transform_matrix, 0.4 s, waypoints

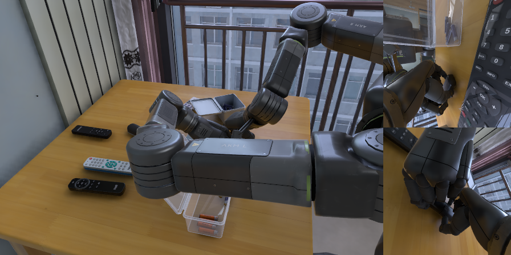R 443 -15 5, -1 -25 -97, 100 -8 1, 19, tips 17 22 107, 18 69 108, 7 44 66, -10 41 58, -21 40 52. L 449 51 13, -7 -65 -76, 99 -11 0, 17, tips 14 -25 124, 15 -69 125, 6 -45 63, -10 -43 56, -22 -42 51. Base. Camera 51 588 573, 57 -58 -58, -74 -67 -5
right matrix: 0.081 0.997 -0.009 0.443 0.966 -0.081 -0.247 -0.015 -0.247 0.011 -0.969 0.005; gripper: 0.019; thumb: 0.017 0.022 0.107; index: 0.018 0.069 0.108; middle: 0.007 0.044 0.066; ring: -0.010 0.041 0.058; little: -0.021 0.040 0.052
left matrix: 0.086 0.993 -0.075 0.449 0.755 -0.114 -0.646 0.051 -0.650 -0.001 -0.760 0.013; gripper: 0.017; thumb: 0.014 -0.025 0.124; index: 0.015 -0.069 0.125; middle: 0.006 -0.045 0.063; ring: -0.010 -0.043 0.056; little: -0.022 -0.042 0.051
base: 0.000 0.000 0.000

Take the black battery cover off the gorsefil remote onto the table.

right matrix: 0.081 0.997 -0.008 0.444 0.965 -0.080 -0.248 -0.015 -0.248 0.012 -0.969 0.016; gripper: 0.005; thumb: 0.017 0.029 0.104; index: 0.019 0.060 0.105; middle: 0.007 0.045 0.063; ring: -0.010 0.041 0.057; little: -0.021 0.041 0.052
left matrix: 0.085 0.994 -0.071 0.449 0.760 -0.111 -0.640 0.050 -0.644 0.000 -0.765 0.002; gripper: 0.002; thumb: 0.019 -0.064 0.107; index: 0.021 -0.032 0.108; ring: -0.010 -0.042 0.056
